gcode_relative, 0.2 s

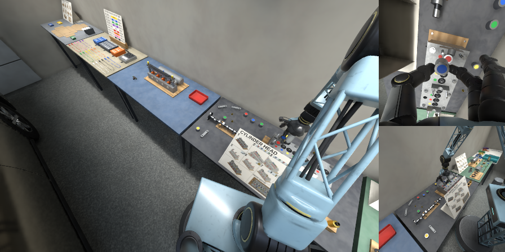R 612 -177 200, -1 0 -100, 98 -20 -1, 28, tips 0 -27 175, 30 95 176, 0 24 177, -30 95 176. Base. Camera 8 229 937, 54 20 -82, 35 -94 0

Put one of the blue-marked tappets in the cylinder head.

G91 G1 X5.2 Y-33.7 Z-20.0 A0.0 B-0.3 C-6.6 S13.0
